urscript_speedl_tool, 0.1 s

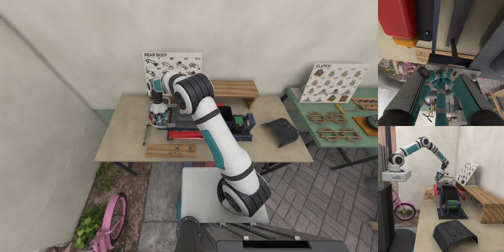R -188 705 483, 0 93 -37, 70 -27 -66, 3, tips 0 -10 144, 9 -4 146, 6 7 146, -5 8 147, -9 -3 147. Base. Head 0 57. Camera 906, 0 84 54, 100 0 0

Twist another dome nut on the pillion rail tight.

speedl(in_tool([0.000, 0.000, 0.000, 0.00, 0.00, 0.00]), a=5)
rq_move(255)
set_thumb([0.000, -0.015, 0.012])
set_index([0.020, -0.003, 0.005])
set_middle([0.007, 0.010, 0.009])
set_ring([-0.004, 0.019, 0.005])
set_little([-0.008, -0.006, 0.010])
set_base([0.000, 0.000, 0.00])
set_head([0.00, 0.00])
